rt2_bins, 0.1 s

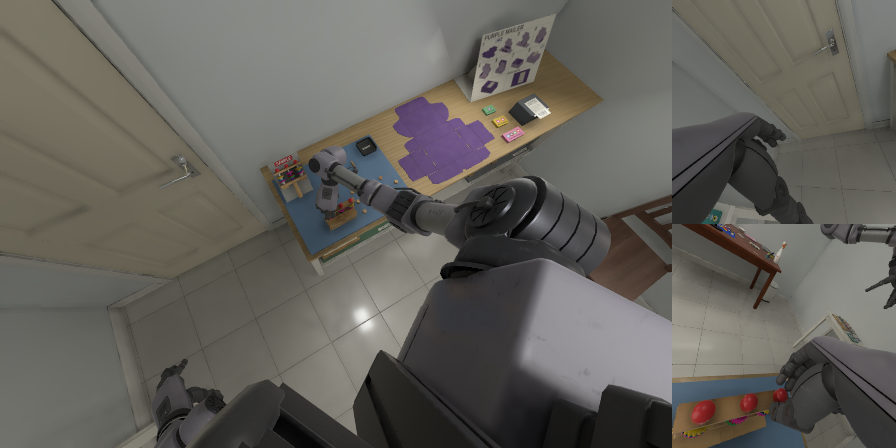R 381 -336 984, 2 0 -100, -36 93 -1, 24, tips 15 28 124, 22 66 125, 5 66 125, -11 40 66, -27 38 59. L 390 290 1165, 0 0 -100, -100 0 0, 96, tips 15 12 123, 26 -105 124, 5 -106 125, -16 -106 122, -40 -102 103. Base. Camera 187 -45 1861, 16 -27 -95, -86 -51 0

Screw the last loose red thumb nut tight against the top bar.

0 129 128 128 129 128 166 192 128 128 128 128 128 128 128 128 128 128 128 128 128 128 128 128 128 128 128 128 128 0 128 128 128 128 128 128 128 128 128 128 128 128 128 128 128 128 128 128
